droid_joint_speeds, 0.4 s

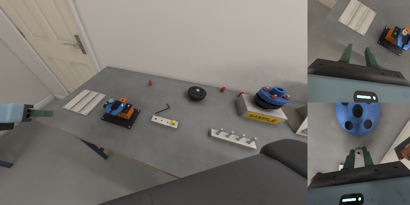R joints 117 121 -92 56 -89 88 -152, 24 -845 57, 1 -1 -100, 100 -5 1, 24. L joints 144 75 -110 129 -104 63 42, 498 312 160, 57 -15 -81, -26 -97 -1, 38. Torso joints 405. Base. Head -14 47. Camera 191 -19 450, 66 -16 -73, -24 -97 0

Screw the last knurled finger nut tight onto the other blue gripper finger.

[-0.16, 0.24, 0.45, 0.96, 0.02, 0.30, 0.40, 1.00, 0.03, 0.00, 0.02, 0.00, 0.03, 0.02, -0.01, 0.65, -0.009, 0.000, 0.000, 0.000, 0.00, 0.00]
